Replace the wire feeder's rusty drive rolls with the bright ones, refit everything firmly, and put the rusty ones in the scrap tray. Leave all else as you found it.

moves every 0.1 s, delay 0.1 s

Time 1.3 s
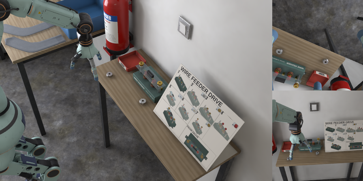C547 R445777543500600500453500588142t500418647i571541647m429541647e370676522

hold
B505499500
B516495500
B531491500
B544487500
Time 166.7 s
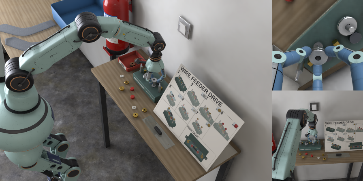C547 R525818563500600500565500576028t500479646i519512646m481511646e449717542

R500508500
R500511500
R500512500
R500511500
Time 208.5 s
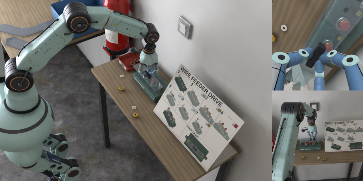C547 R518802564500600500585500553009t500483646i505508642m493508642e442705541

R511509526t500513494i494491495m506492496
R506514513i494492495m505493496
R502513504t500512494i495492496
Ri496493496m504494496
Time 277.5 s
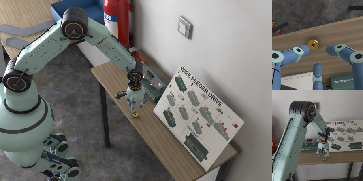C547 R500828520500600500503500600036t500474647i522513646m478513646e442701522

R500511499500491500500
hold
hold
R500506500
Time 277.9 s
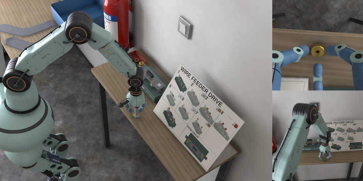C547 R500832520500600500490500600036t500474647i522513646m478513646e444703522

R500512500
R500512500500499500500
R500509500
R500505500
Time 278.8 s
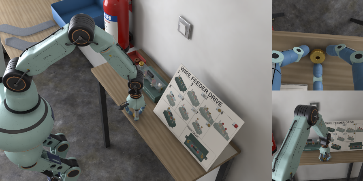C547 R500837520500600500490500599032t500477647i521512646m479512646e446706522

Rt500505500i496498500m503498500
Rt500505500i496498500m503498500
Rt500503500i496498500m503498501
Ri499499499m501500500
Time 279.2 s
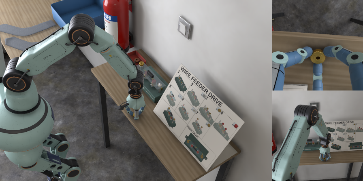C547 R500837520500600500490500599024t500481647i517511647m482511646e446706522

Rt500509496i489493494m510494495
Rt500517491i480488488m520488488
Rt500522488i474485483m525485483
R500499500t500518490i478487486m521487486
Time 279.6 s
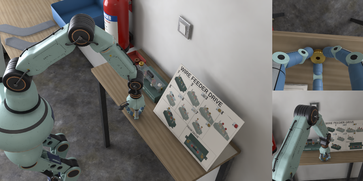C547 R500837520500600500490500599020t500483646i516509646m484510646e446706522

R500495500t500514493i482490490m516490490
R501488501500499500500m516490491
R504478505500493500500
R508469511500485500500
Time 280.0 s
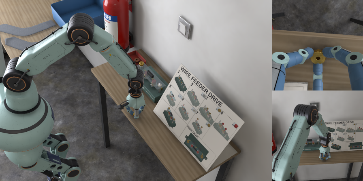C547 R501834520500600500488500599020t500483646i516510646m484510645e444703523

R514464519499476500500
R520463525499468500500
R524466528500463500500i481489489m518489490
R526468530500460500500t500517491i479487487m520488488
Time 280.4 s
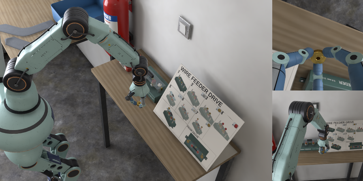C547 R509817530500600500444501583020t500483646i516510646m484510646e440700527

R527471531500459501500t500519490i476486485m522486486
R530473532500459501500t500520489i475486483m523486484
R533477531500462500500
R533482529500467500500
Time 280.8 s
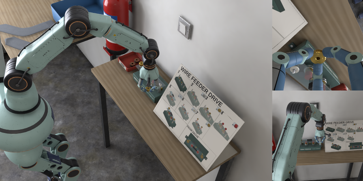C547 R520806542500600499410500543020t500483646i516509646m484510645e444705532

R528493525501474500500
R521505519501483500500
R512512510500491499500
R505515504500495499500
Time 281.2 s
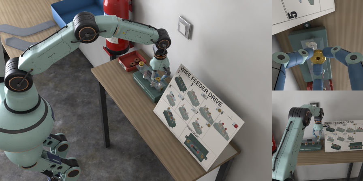C547 R531805552500600500400500510020t500483646i516509646m484510645e450715536

R501509500
hold
Rt500517491i478488487m520487488
R500500500t500514493i482490490m515490491
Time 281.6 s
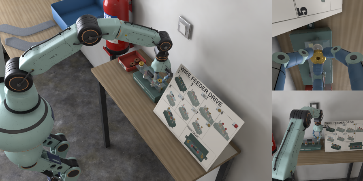C547 R531808552500600500400500507020t500483646i516509646m484510645e451716536

hold
R500502500
R501504500m516490491
R501506500
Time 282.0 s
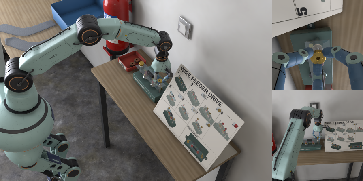C547 R532809552500600500400500507020t500483646i516510646m483510645e451717536

R500506500
R500505500
R500505500
hold
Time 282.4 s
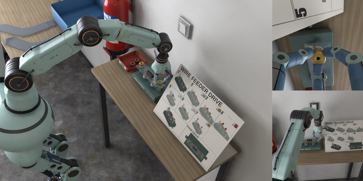C547 R532811552500600500400500507020t500483646i516509646m484510645e452718536

Rt500515492i481489489m517489490
Rt500517491i479488487m520488488
Rt500519490i477486485m522487486
R499501500500501500500t500520489i475486484m523486485
R499501500499505499500
R499501501498510497500
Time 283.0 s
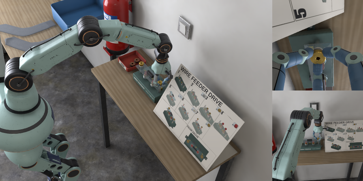C547 R532811552501600499400501509020t500483646i515509646m484509645e451717536

R499501501497515496500
R499501501497521495500
R499501501498532495500
R499501500500541494500
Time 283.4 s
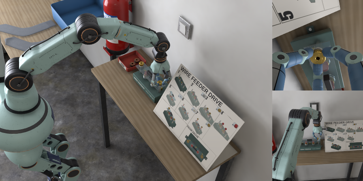C547 R532811552506600494410508542020t500483646i516508646m485509645e449715538

R499501500502549494500
R499500500504555495500
R499501500505556495500
R499501500505558495500
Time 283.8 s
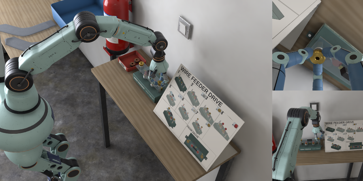C547 R531811552508599493456510589020t500483646i516508645m484509645e449714538

R499500500505557495500
R500501500505557495500i476488485
R500501500505558495500
R500500501505557496500
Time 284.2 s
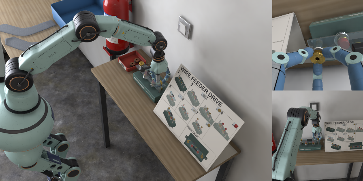C547 R531811552509599492539504592020t500483646i515509645m483510645e448713538

R500501501505558496500
R500501500505557495500m524485484
R500500500505558495500
R500500500505557495500
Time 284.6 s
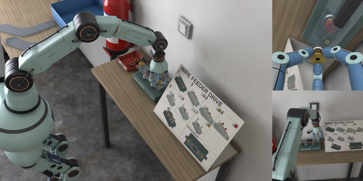C547 R531811552508599493596494529020t500484645i515509645m483510646e449714538

R500501500504556495500
R500501500504556495500
R501500500505556495500
R501500500505556495500
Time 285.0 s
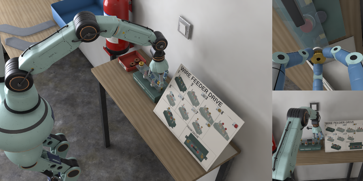C547 R531811553508599492584489447020t500484645i515510646m484511646e449714538

R500501500505556495500t500518490m524483483
R500501500504557495500
R500500499504556495500
R500501499505556495500i474487483m522483484
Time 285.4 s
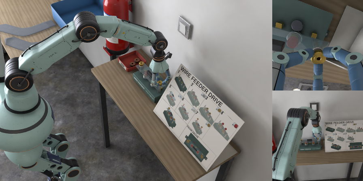C547 R531812553508599492515491402020t500484645i516509646m484510645e449714538

R500501499504547496500
R500500500503534497500
R500500500501519498500
hold
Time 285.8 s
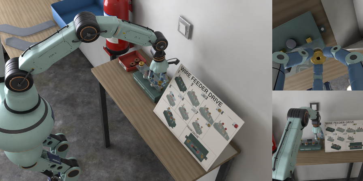C547 R532812553508599493454497411020t500484645i516509646m485510645e449714538

Rt500514494i480492489m515488491
R500500500500500500500t500513494m514488492
Rt500510496i485494492m511491494
R500501500500498500500t500504498i495498498m504497498
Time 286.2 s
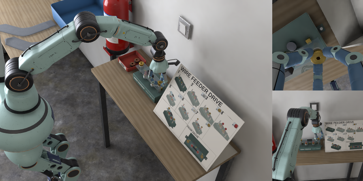C547 R532811552508599492452497412020t500483646i516509646m484510645e449714538

R499501500499495500500t500499500i501500500m500501500
R499500500498485501500t500497500i503501500m498502500
R499500500498474502500i503501500m497502500
R500500499497461503500t500498499
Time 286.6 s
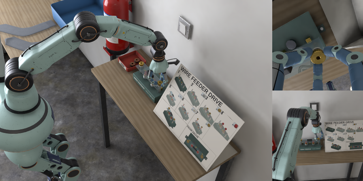C547 R531812553508599492468495406026t500480646i519511647m482511645e449714538

R500500499496452504500m500500499
R500500500495447504500i501501500m501499500
R500499500495446504500t500499501m500500501
R500499500495445505500t500498501m498500501
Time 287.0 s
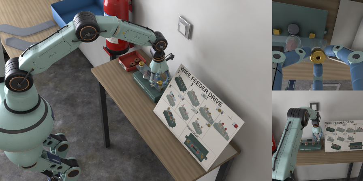C547 R531812552509599492537489408028t500479645i520511647m482511645e448713538

R501500500495446505500t500498501m498501501
R501501500495446505500
R500500500495445505500t500498500m499501501
R499500500496447505500t500499500m499500501
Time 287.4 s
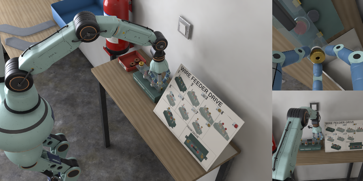C547 R531811552508599492593489466031t500477646i521512647m480512646e449714538

R500500500496447504500
R500500500495446504500
R500500500495446505500
R500500501495446505500
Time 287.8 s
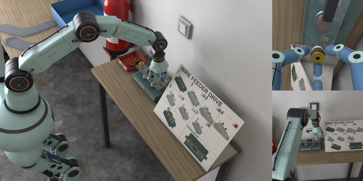C547 R531811552509599492590496544032t500476646i521512647m479512647e449714538

R500500500495446505500
R500500500495446504500
R500500500496446504500
R500500500495446505500
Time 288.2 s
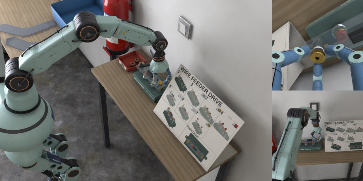C547 R531811552509599492530505595032t500476646i521512647m479512647e448714538

R500500500495447505500
R500500500495446505500
R500500500496448504500
R500500500496456503500
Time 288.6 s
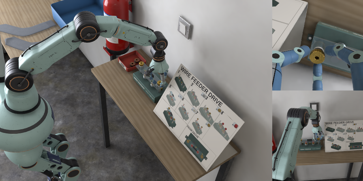C547 R531811552508599492452511587032t500476646i521512647m479512647e449714538

R500500500497467502500
R500500500498482502500
hold
R500500500500499500500
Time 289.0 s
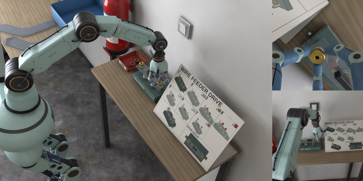C547 R531811552508599492421511560032t500476646i521512647m479512647e449714538

hold
hold
R500500500500501500500t500504500i495498500m505497500
R500500500500502500500
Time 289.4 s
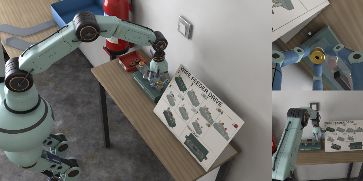C547 R531811552508599492421512560032t500476646i521512647m479512647e449714538

R500500500501504500500t500504501i495497500m505497500
R500500500501506499500t500504500i495497499m505497499
R500500500501511499500t500503499i496498498m504497498
R500500500501518499500t500508496i488494494m512493494
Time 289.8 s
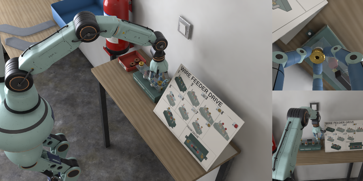C547 R531811552509599492428511568023t500480647i517509647m483510647e449714538

R500501500502530498500t500514493i481490489m519489489
R500500500504541496500t500516492i480489488m520488487
R500500500505549495500
R500500500505553496500
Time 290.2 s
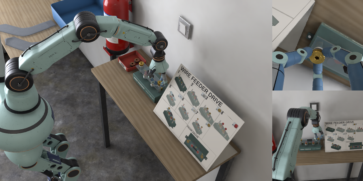C547 R531812552509599492468510594020t500481646i515509646m485509646e449714538

R500499500505555496500
R500499500504555495500
R500499500504556495500
R500500500505556495500
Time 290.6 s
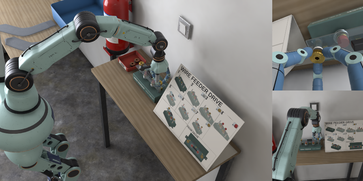C547 R531812552508599492548503588020t500482646i515509646m484509647e449714538

R500500500505555495500
R500499500505556495500
R500499500505556495500
R500500500505555495500
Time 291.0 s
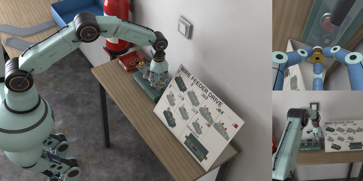C547 R531812552508599492597494523020t500482645i515509646m484510647e449714538

R500500500505555495500t500513494m520487487
R500499500505556495500
R500499500505555495500
R500499500504556495500
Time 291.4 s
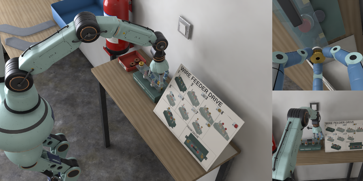C547 R531812552508599492582489444020t500482645i515509646m485510647e449714538

R500500500504555495500
R500500500504556495500i479490488
R499499500505556495500
R500500500504554495500
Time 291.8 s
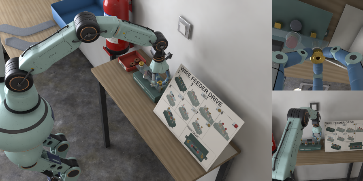C547 R531812552508599492513491401020t500482645i516509647m485510646e449714538

R500500500503545496500
R500499500503534496500
R500500500502519498500
R500500500500506499500
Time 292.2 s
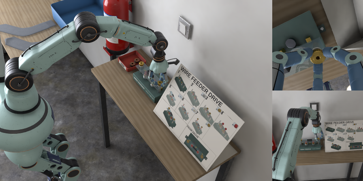C547 R531812552508599493453498412020t500482645i516509647m485509646e449714538

Rm518487488
hold
Rt500510495i484492491m514490492
R500499500500499500500t500503499i494497498m505497498
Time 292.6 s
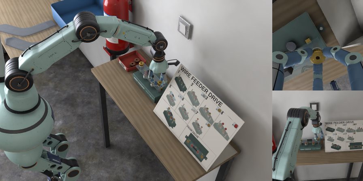C547 R531812552508599492453497412020t500482645i516509647m485509646e449714538

R500499500499495500500t500499500i501501500m499501500
R500500500498485501500t500497500i503502500m498502500
R500500501498474502500t500496500i504502500m497502500
R500500500497462503500
